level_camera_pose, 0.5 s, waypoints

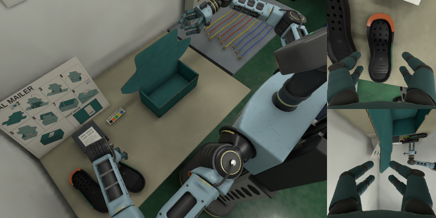R 95 608 760, -82 35 -45, 49 2 -87, 32, tips 19 -24 131, 19 24 131, -19 24 131, -19 -24 131. L -211 831 177, 0 100 0, 53 0 85, 88, tips 19 52 131, 19 -52 131, -19 -51 131, -19 52 131. Base. Camera 1722, -1 88 48, 100 1 0
R524652440418535455549502413032t500500500i500500500m500500500r500500500 L447708294500600500553500585088t500500500i500500500m500500500r500500500 B500500500

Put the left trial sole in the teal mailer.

Rt500501500 L447724294500600500551500586088
